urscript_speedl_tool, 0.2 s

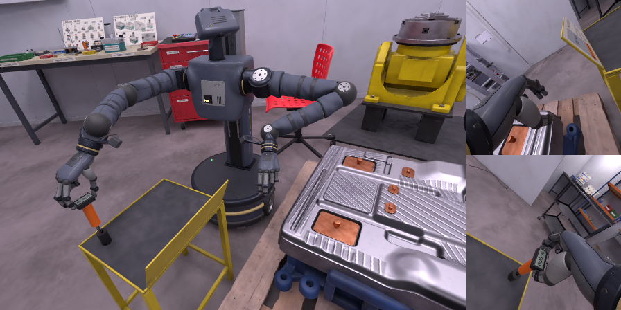R -476 459 527, -8 99 -13, -51 -16 -85, 48, tips 15 15 124, 23 77 125, 6 77 125, -10 40 60, -21 40 54. L 68 602 689, -5 94 -33, 15 34 93, 42, tips 15 -19 125, 23 -75 125, 6 -75 125, -10 -40 66, -21 -39 60. Base. Camera 1174, -4 54 84, 100 8 0

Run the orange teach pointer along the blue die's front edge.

speedl(in_tool([-0.001, -0.008, -0.206, 0.00, 0.00, 0.00]), a=5) # right
rq_move(167) # right
set_thumb([0.000, 0.000, 0.000]) # right
set_index([0.000, 0.000, 0.000]) # right
set_middle([0.000, 0.000, 0.000]) # right
set_ring([0.000, 0.004, -0.008]) # right
set_little([-0.002, 0.005, -0.005]) # right
speedl(in_tool([0.000, 0.000, 0.000, 0.00, 0.00, 0.00]), a=5) # left
rq_move(143) # left
set_thumb([0.000, 0.000, 0.000]) # left
set_index([0.000, 0.000, 0.000]) # left
set_middle([0.000, 0.000, 0.000]) # left
set_ring([0.000, 0.000, 0.000]) # left
set_little([0.000, 0.000, 0.000]) # left
set_base([0.000, 0.000, 0.00])
